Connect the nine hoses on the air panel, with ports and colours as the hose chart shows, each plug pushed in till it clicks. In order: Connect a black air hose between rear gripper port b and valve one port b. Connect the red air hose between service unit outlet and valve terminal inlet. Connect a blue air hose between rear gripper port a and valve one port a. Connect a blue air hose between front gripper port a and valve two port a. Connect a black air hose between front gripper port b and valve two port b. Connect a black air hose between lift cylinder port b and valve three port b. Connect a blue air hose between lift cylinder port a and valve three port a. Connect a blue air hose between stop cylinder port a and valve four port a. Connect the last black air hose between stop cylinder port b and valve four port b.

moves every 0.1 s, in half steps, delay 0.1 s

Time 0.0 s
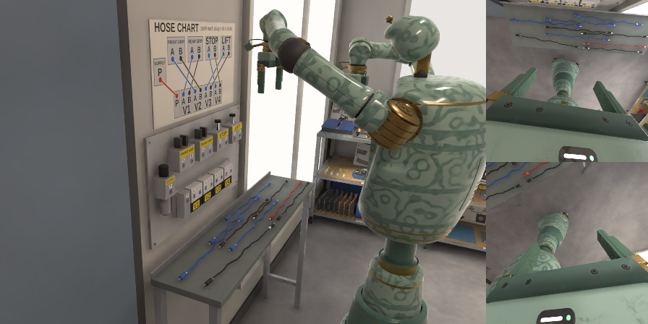C520 R613584636500600500556499583110e681534660 L526563591500600500556500583110e536528522

hold
R501502498 L501502498
R500512500e495524507 L500512500e497512501
R500524500e493546512 L500524500e496526500
R499534502e492558514 L499536502e493538501
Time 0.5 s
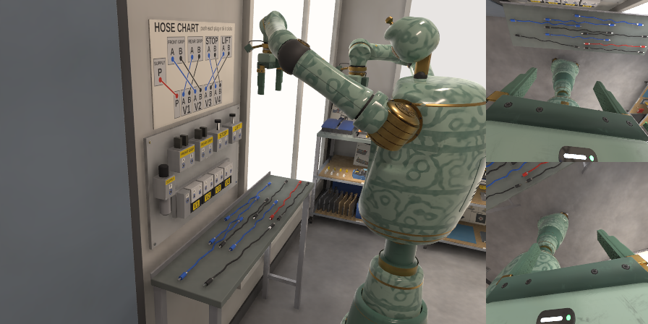C520 R613586636501600500556499583110e680536661 L526565591500600500556500583110e536529522

R499542502e493560512 L499544502e492542499
R500552500e492564514 L500554500e487548499
R501548498e491558511 L499546497e488544497
R501540498e492552508 L499540497e492540499
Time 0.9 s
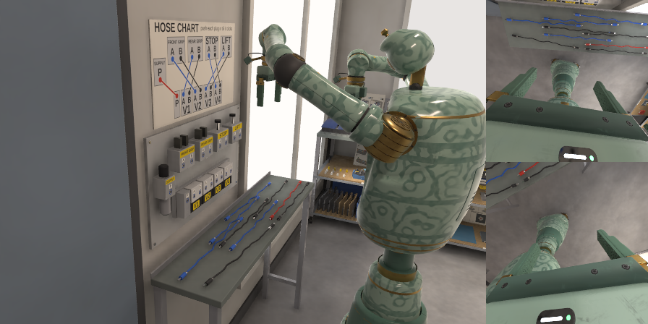C520 R613596637501600500556499583110e679549664 L525576591500600500556500583110e534538522

R500540500e492552508 L501538498e491542501
R500540500e492552508 L502540501e490544502
R500542500e492552508 L502542501e490542502
R501544498e492554509 L500542500e488544502
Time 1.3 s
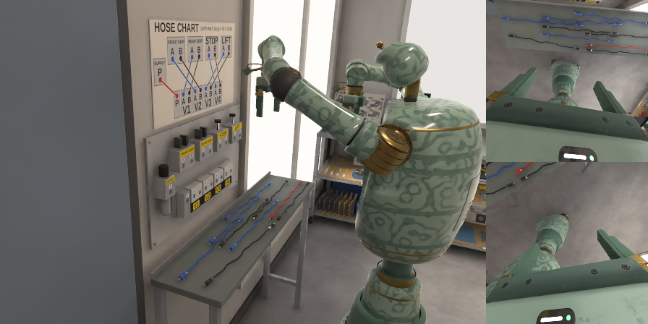C520 R612605637500600500556499583110e677561665 L525585591500600500556500583110e532547522

R501538498e492550508 L499538497e488542502
R500540500e492552508 L501542498e487546501
R500542500e492554509 L501542498e486548503
R500540500e492552509 L500540500e486548503
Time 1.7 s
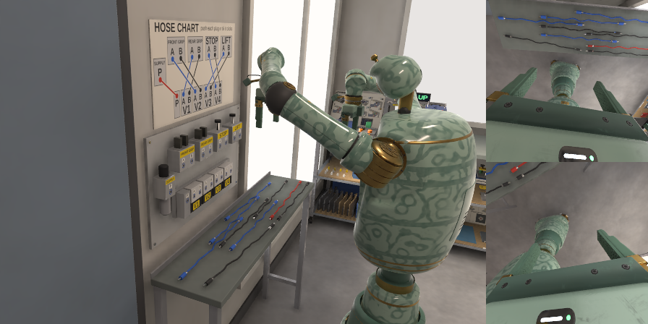C520 R612614637500600500556500583110e676572667 L525594591500600500556500583110e529557522

R503540499e492552509 L500540500e485550504
R503540499e492552509 L501540498e485548504
R503540499e492550509 L500540500e489538500
R501538498e490548509 L497540501499500497500e492530499
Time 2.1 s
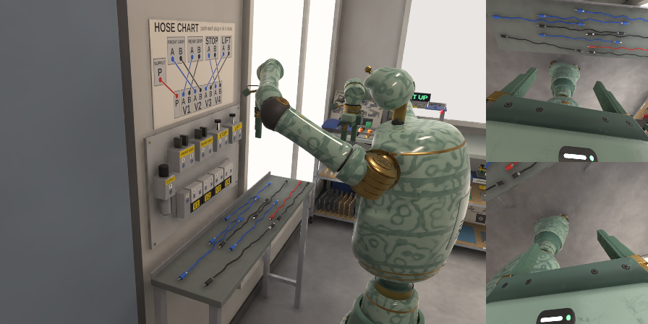C520 R613623637500600500557500582110e674584669 L525603591500600500556500583110e526568522

R501534498e490544509 L501534498500500500500e493524497
R503526499e491542507 L501528498e493524497
R503516499e491538507 L500520500500500500500e496522500
Re491524505
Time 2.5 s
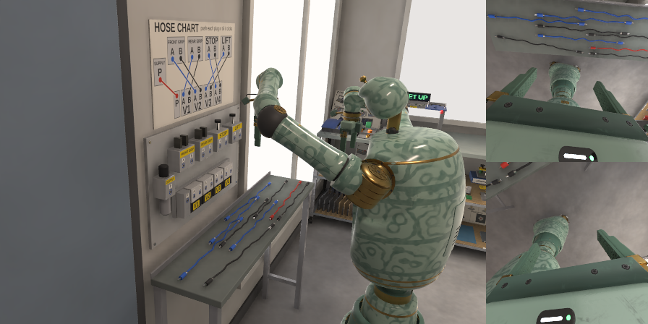C520 R613630636500600500557500583110e673594671 L525610591500600500556500583110e524574522

hold
hold
hold
hold
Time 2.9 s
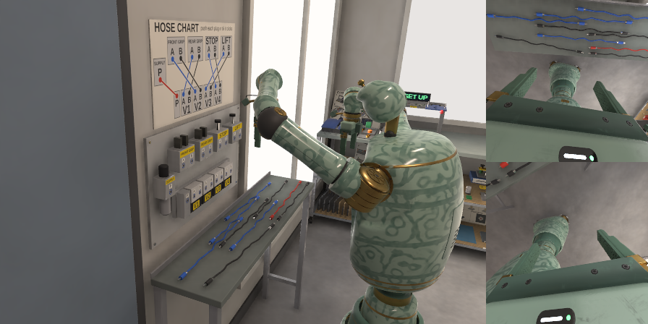C520 R613630636500600500557500582110e672597672 L525610591500600500556500583110e524575522

hold
B503496502
B507490505
B511483508
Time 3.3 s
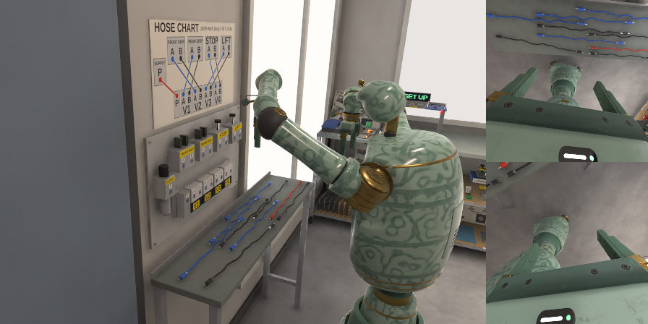C520 R612630637500600500556499583110e671597673 L524610592500600500556500583110e524575523

B515477511
B518472514
B521468517
B523465518
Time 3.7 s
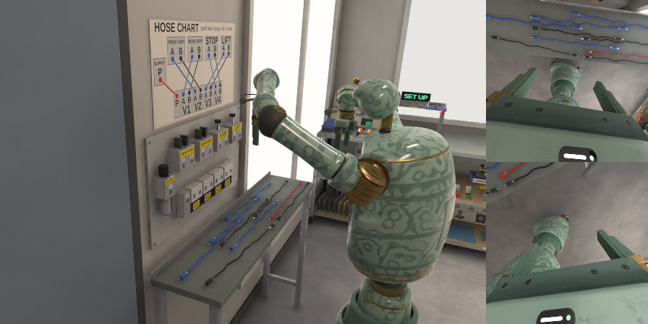C520 R609630649500600500553500585110e667597685 L523611601500600500553500585110e524575530

B525462519
B525461520
R502500501 B525462519
B524464518
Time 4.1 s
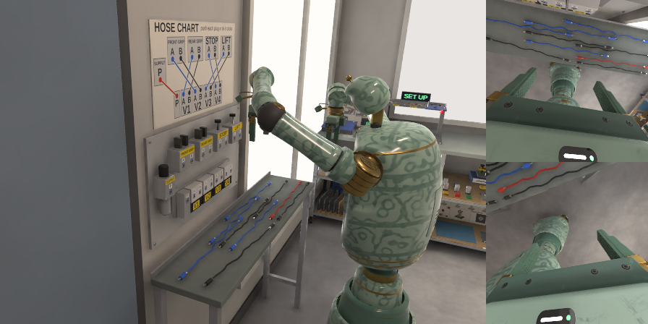C520 R602630667500600500548500588110e659597705 L519611614500600500548500588110e525575543

B522467516
B518472514
B515477512
B511483509
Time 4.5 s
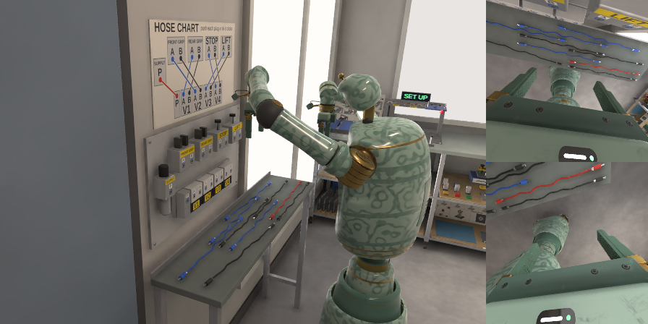C520 R596630683500600500544500590110e649597726 L515611625500600500543500590110e525575556

B507489505
hold
hold
hold
